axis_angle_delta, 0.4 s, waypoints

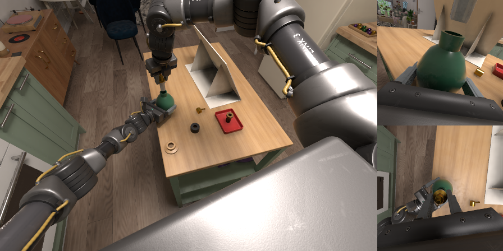R 677 -152 203, 30 5 -95, 17 -98 0, 32. L 683 -158 46, 53 -82 -22, -84 -54 0, 92. Base. Head -24 55. Camera 116 -30 652, 53 -24 -82, -41 -91 0

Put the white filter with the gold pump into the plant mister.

right position: 0.0 0.0 -1.6; rotation: -0.18 0.45 0.87 0.4; gripper: 0.0
left position: 0.0 0.0 0.0; rotation: 0.59 0.21 0.78 0.1; gripper: 8.2
base: 0.0 0.0 0.0
